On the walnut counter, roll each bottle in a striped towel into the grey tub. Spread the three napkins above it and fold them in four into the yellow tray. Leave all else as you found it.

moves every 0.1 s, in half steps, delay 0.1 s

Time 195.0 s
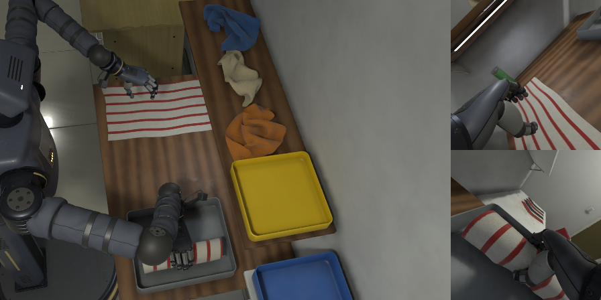C557 R518879387507597478531477408057t519512625i520584625m504583625r487582621l472580609e495790359 L471853526518598500402517502059t515490624i521416625m504416625r487415621l473413610e372788568

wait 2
R500498500
R500500500
R500502500
R499504502
R499504502
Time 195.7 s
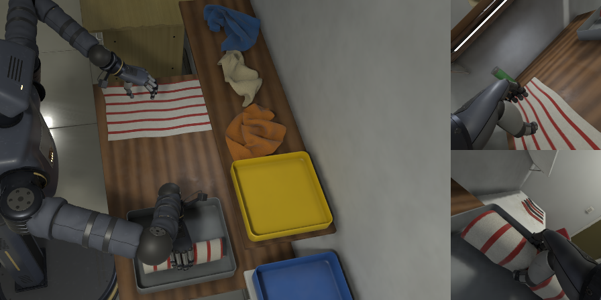C557 R518880387507597478531477408057t519512625i520584625m504583625r487582621l472580609e495791360 L471853526518598500402517502059t515490624i521416625m504416625r487415621l473413610e372788568

R500506500
R498506499
R498506499
R499504502
R499504502
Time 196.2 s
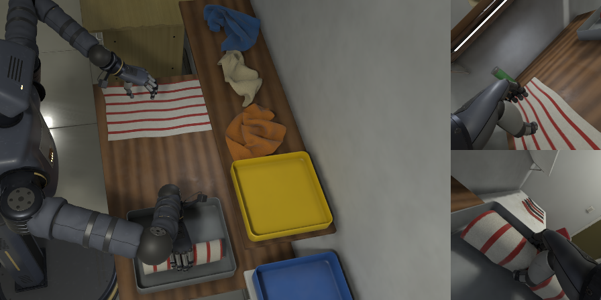C557 R518882387507597478531477408057t519512625i520584625m504583625r487582621l472580609e495792360 L471853526518598500402517502059t515490624i521416625m504416625r487415621l473413610e372788568

R500504500
R500504500
R500506500r500495500
R500506500
R500506500
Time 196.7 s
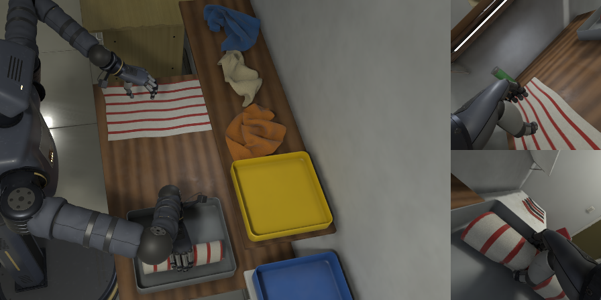C557 R518883387507597478531477408057t519512625i520584625m504583625r487582621l472580609e495793361 L471853526518598500402518502059t515490624i521416625m504416625r487415621l473413610e372788568

R498508499
R500498500
Rm500486497
hold
hold
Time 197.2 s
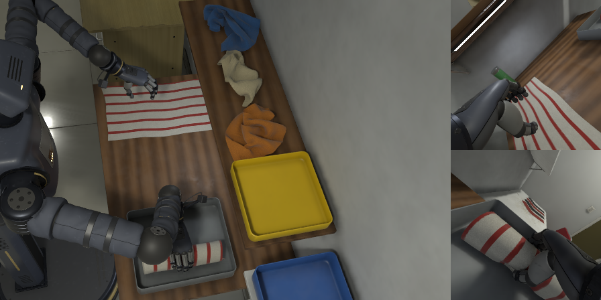C557 R518883387507597478531477408056t519512625i520584625m504583625r487582622l472580609e495793361 L471853526517598500402517502059t515490624i521416625m504416625r487415621l473413610e372788568

hold
hold
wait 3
R498500499m500486498
Rt499533493i501480498m500489499r501496500l500499500
Rt497515498i501491499m500495499r501499500l500503500
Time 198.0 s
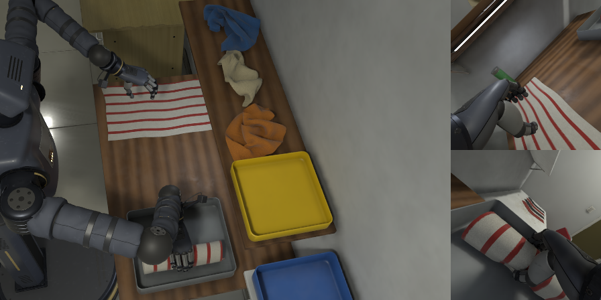C557 R518883387507597478531477408056t519512625i520584625m504583625r487582622l472580609e495793360 L471853527518598500402518502059t515490624i521416625m504416625r487415621l473413610e372788568

Rt496500500i501499500m500501500r500502500l500506500
Rt496498500i501500500r500502500l500506500
Rt496498500m500501500r500502500
Rt497497500i500502500m500503500r500503500l500503500
Rt498496500i500503500m500504500r500503500l501501500
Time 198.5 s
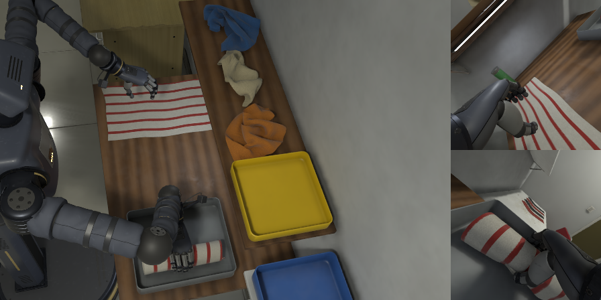C557 R518883387507597478531477408061t515509625i521585625m504585625r487585622l472587609e495793360 L471853526518598500402518502059t515490624i521416625m504416625r487415621l473413610e372788568

Rt500497500i500503500m500502500l501502500
Rt501499500i500501500
Rt501498500i500503500m500503500r500504500l500503499
hold
Rt500496500i500503500m500504500r500504500l499505498
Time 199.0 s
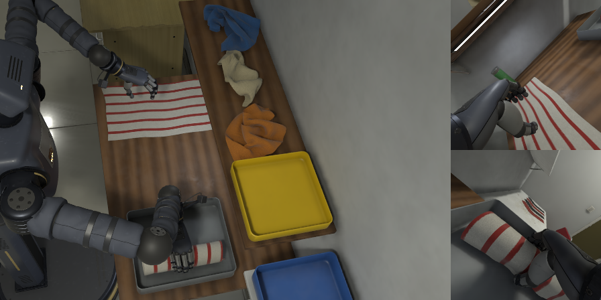C557 R518883387507597478531477408069t515505625i521589626m504589625r487589622l473590609e495793360 L471853526518598500402518502059t515490624i521416625m504416625r487415621l473413610e372788568

Rt500496500i500503500m500503500r500504500l499504498
hold
hold
Rt500496500i500504500m500504500r500503500l499506498
hold
hold
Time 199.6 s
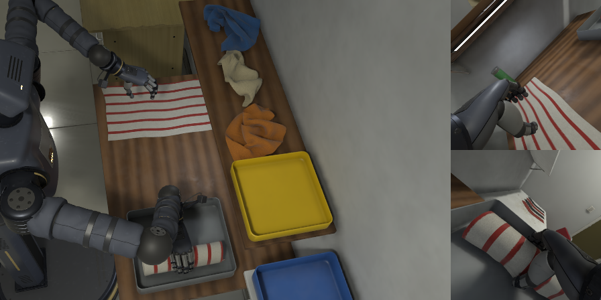C557 R518883387507597478531477408081t515499625i521595626m504595625r487595622l473594607e495793360 L471853526518598500402518502059t515490624i521416625m504416625r487415621l473413610e372788568

hold
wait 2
R499494502
R499488502
R499476502
R499466502
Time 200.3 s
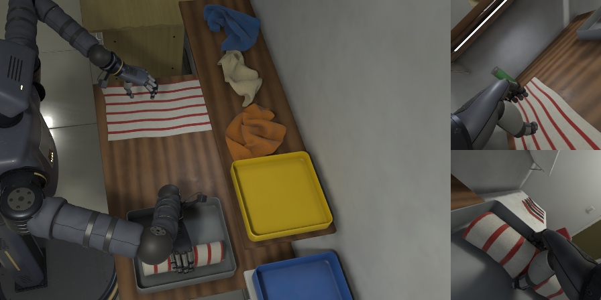C557 R518882387507597478531477408084t514497625i521596626m504596625r487596622l472596607e495792360 L471853526518598500402518502059t515490624i521416625m504416625r487415621l473413610e372788568

R500458503
R500454503500498500500
R498448506502496501500
R495442506503494502500
R491436508505488504500
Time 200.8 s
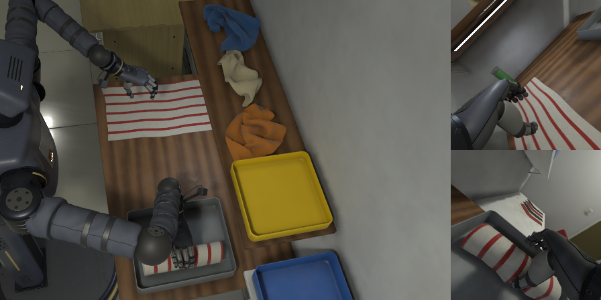C557 R518869388507598479533478408084t514497625i521596626m504596625r487596622l472596607e495783356 L471853527518598500402518502059t515490624i521416625m504416625r487415621l473413610e372788568

R489430512508484503500
R488432513508484503500
R489442512508484503500
R491458508505488504500
R496474505503492502500
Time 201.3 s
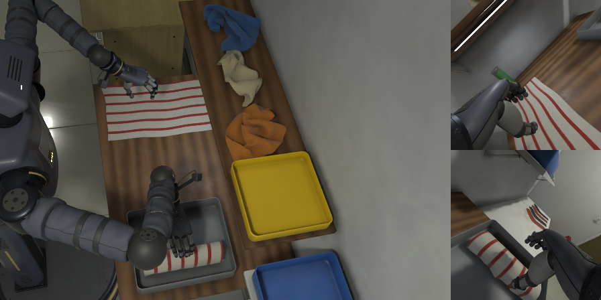C557 R515854391507599486545484412084t515497625i521596626m504596625r487596622l472596607e492774351 L471853526518598500402518502059t515490624i521416625m504416625r487415621l473413610e372788568

R499488502
hold
R500500500
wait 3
R499500502502500501500
R496504505503500502500
R490510510508502503500e500498503
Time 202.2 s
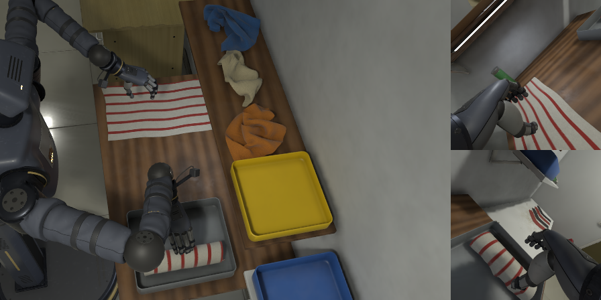C557 R514850392506599488548487413084t515497625i521596626m504596625r487596622l472596607e491772349 L471853526518598500402518502059t515490624i521416625m504416625r487415621l473413610e372788568

R481516519514506508500e500498503
R471522529519508511500e502502501
R463528537524510515500e502504501
R454530546531514518500e502508501
R444528556536518522500e501506496
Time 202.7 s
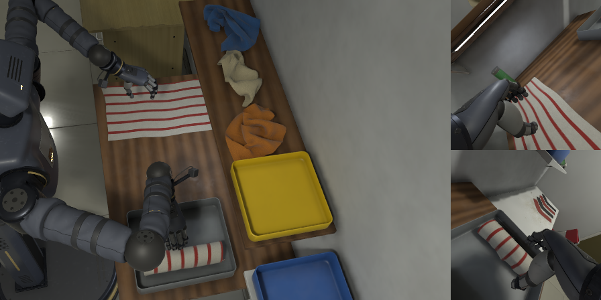C557 R508855399498600502544502410084t515497625i521596626m504596625r487596622l472596607e491773350 L471853526518598500402518502059t515490624i521416625m504416625r487415621l473413610e372788568

R435526564540522527500e500504503
R427522575543528529500e501508498
R421512586545536533500e502512504
R417500593546542539500e502512504
R415488599548548543500e501512498
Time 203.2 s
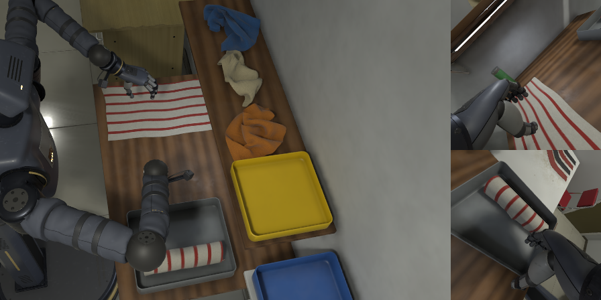C557 R488861421479587544511547413084t515497625i521596626m504596625r487596622l472596607e492775351 L471853526517598500402517502059t515490624i521416625m504416625r487415621l473413610e372788568

R417472605547554547500e502514501
R423456607544560552500e502516504
R435442608540566557500e502514501
R450430608536572562500e502516501
R467422602534576565500e501518498
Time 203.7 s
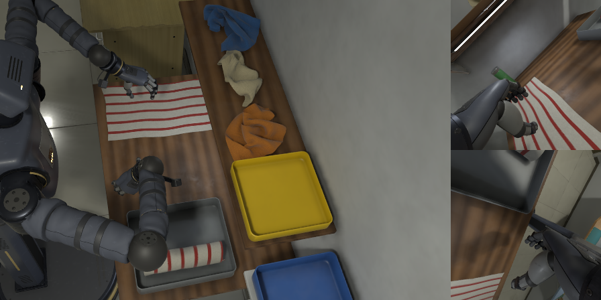C557 R468850451484552584444565449084t515497625i521596626m504596625r487596622l472596607e493778352 L471853526518598500402517502059t515490624i521416625m504416625r487415621l473413610e372788568

R486418594529578569500e501520498
R507420582523580574500e501522496
R527426572520582577500e500526500
R543438559515582578500e501524496
R555452543509580579500
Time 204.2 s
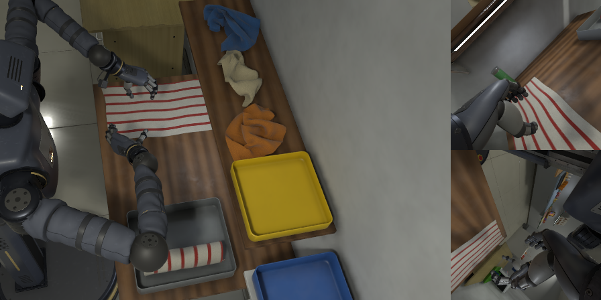C557 R470829474525535590403515521084t515497625i521596626m504596625r487596622l472596607e493783352 L471853526518598500402518502059t515490624i521416625m504416625r487415621l473413610e372788568

R563468529506578579500
R567486514502578578500e502524501
R564504500499576576500
R560520487494574572500
R551530475492570568500
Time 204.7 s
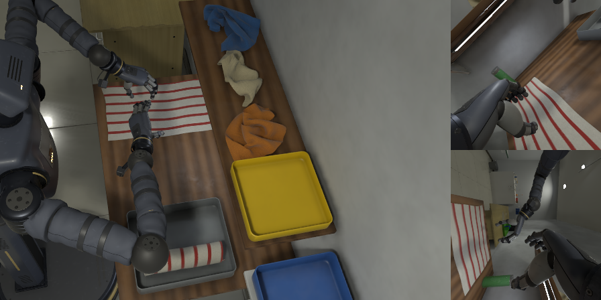C557 R486825478547558567444461573084t515497625i521596626m504596625r487596622l472596607e494786353 L471853527518598500402518502059t515490624i521416625m504416625r487415621l473413610e372788568

R539540467488566563500
R530544460486564559500
R518548456485558554500e500516500
R507548453483552547500e500518500
R501544451481548543500e500512503
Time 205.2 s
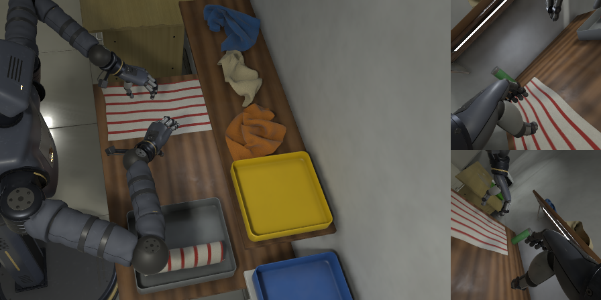C557 R495838466531590530526462589084t515497625i521596626m504596625r487596622l472596607e493791353 L471853527518598500402518502059t515490624i521416625m504416625r487415621l473413610e372788568

R496540452481544539500e500508503
R490534456482538531500e500510503
R488530459484532525500e500506503
R488524466485526521500e502502504
R489518472487520518500e502500501
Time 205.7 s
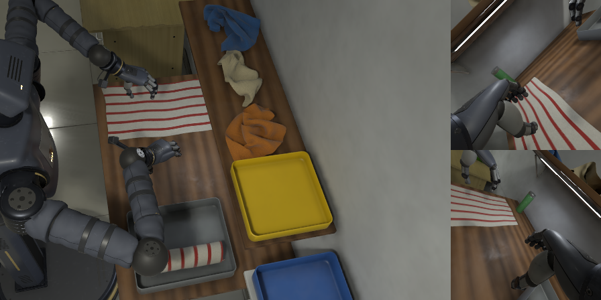C557 R492848454508599507564489576084t515497625i521596626m504596625r487596622l472596607e493793353 L471853527518598500402518502059t515490624i521416625m504416625r487415621l473413610e372788568

R489512477490514513500e499502504
R492508484492510507500e501502498
R496504492496506505500
hold
hold
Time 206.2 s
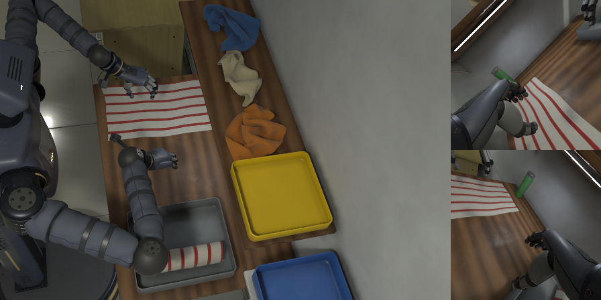C557 R490850449500600500572500569084t515497625i521596626m504596625r487596622l472596607e493794353 L471853526518598500402518502059t515490624i521416625m504416625r487415621l473413610e372788568

R500500500
Lt500501500
L503500500
L504500501504502498500t500502500i500498500m500499500r500499500l500499500
L512500501510504497500
L517500500512506497500t500502500i500498500m500498500r500498500l500498500
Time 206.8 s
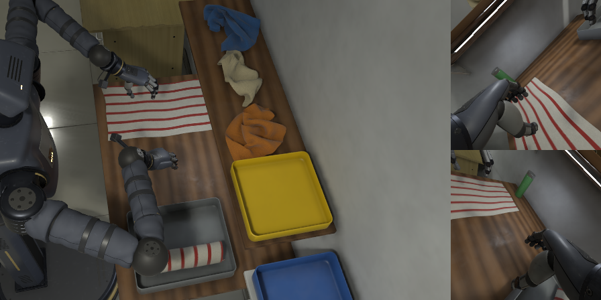C557 R490850449500600500572500569084t515497625i521596626m504596625r487596622l472596607e493794353 L472853527518598502402518503061t515491624i521415625m504415625r487414621l472412610e373788569

L524500501515508496500t500502500i500498500m500498500r500498500l500498499
L530500503519510494500m500498500
L535500503523512492500t500503500i500497500m500497500r501497500l500497499
L539500504526514492500i500498500m500498500
L540500502526514492500t500504500i500496500m500496500r500496500l499494498
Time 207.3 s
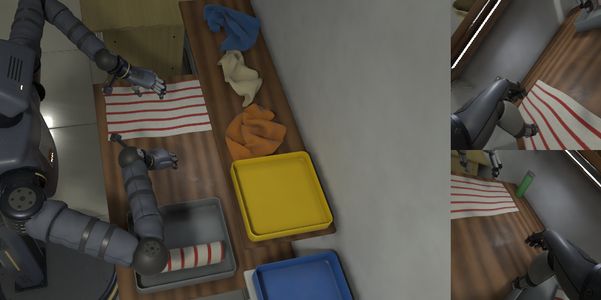C557 R490850449500600500572500569084t515497625i521596626m504596625r487596622l472596607e493794353 L480853528524596517404522515068t515494624i521411625m504412625r488411621l473411609e380789570

L540502502527514490500t501502500i500498500m500498500r500498500l499497499
L539502504527514490500t501504500i500496500m500496500r500496500l500496498
L539502504526514492500t500502500i500498500m500498500r500498500l500498499
L539502504526514492500t500505500i500496500m500495500r500496500l500496498
L539502504527514490500t500502500i500498500m500498500r500498500l499496499
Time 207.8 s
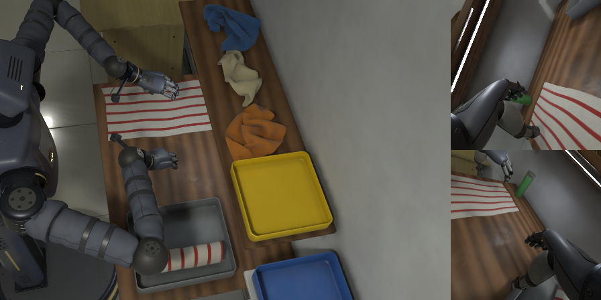C557 R490850449500600500572500569084t515497625i521596626m504596625r487596622l472596607e493794353 L492853530536586537409523535078t515500624i521406625m504407625r488406622l473408608e393793570

L541502505527512490500t500505500i500496500m500496500r500496500l499494497
L542504506528512493500t500502500i500498500m500498500l499496498
L544508508528514493500t500504500i500496500m500496500r500496500l500496498e538502496
L546512512527514490500i500498500l500499500
L553514516527514490500t500504500i500497500m500496500r500496500l500499500
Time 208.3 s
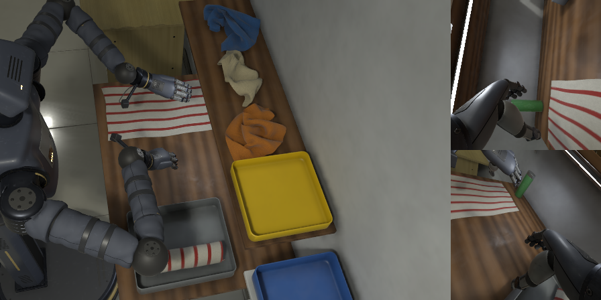C557 R490850449500600500572500569084t515497625i521596626m504596625r487596622l472596607e493794353 L503854532546573551415519549088t515505624i521401625m504402625r488401622l472401605e401794569

L555520520526514492500l500498499
L559522524526514492500t500503500i500497500m500497500r500497500l500497498
L561526525526514492500m500497500r500498500
L564526525527514490500t500502500i500498500m500497500r500498500l499497498
L563528526527514490500r500498500l499496498
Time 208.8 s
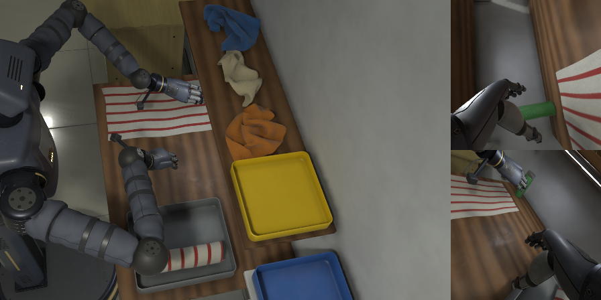C557 R490850449500600500572500569084t515497625i521596626m504596625r487596622l472596607e493794353 L521860539560553561425511565096t515510624i522397625m504397626r487396622l473401605e413800565

L560526527524514491500t500502500i499498500m500498500r500498500
L555522523522512494500i500497499m500498500r500498500l499496498e536520482
L546518519519510494500t500502500e533518482
L537514515516508495500i500499500e523516485
L524512511511506496500i500499500r500499500
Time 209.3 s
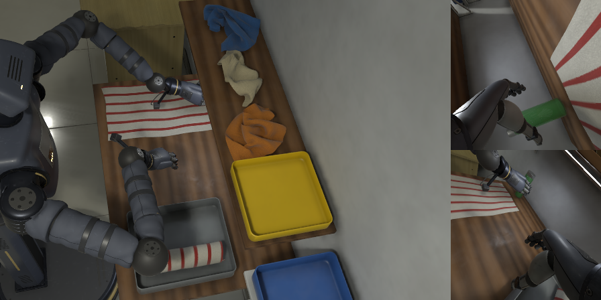C557 R490850449500600500572500569084t515497625i521596626m504596625r487596622l472596607e493793353 L535865545569537563432501573096t515512623i521395624m504394626r487394622l472396602e421806560

L514506508507504498500
L506502505
hold
hold
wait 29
L503502502
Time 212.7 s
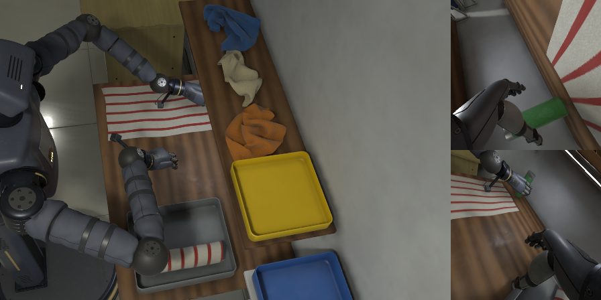C557 R490850449500600500572500569084t515497625i521596626m504596625r487596622l472596607e493793353 L537866546570534563433500575096t515512623i521394624m504394626r487393622l472396602e422808559

L510502507
L521504515
L528506523i500501500r500501500
L534510528
L537508530t500498501i500502501m500502500r500503500l500501501
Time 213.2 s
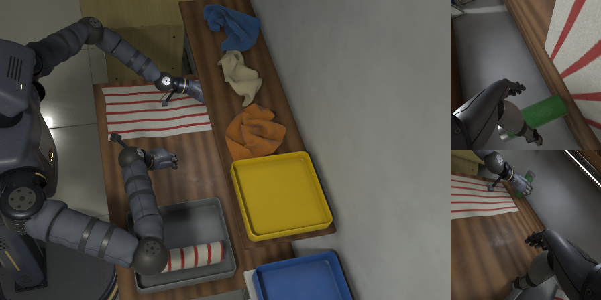C557 R490850449500600500572500569084t515497625i521596626m504596625r487596622l472596607e493793353 L542867551570534563433500575096t515512623i521395624m504394626r487394622l472396602e425810557

L534506528r500502500
L531504525t500496501i500504501m500503500r500503500l500503501
L528502523t500496501i500506501m500501500r500503500
L523498522t500487503i500510501m500504500r500505500l500503502e515512486
L521498518t500497500i500502500m500504500e512512487
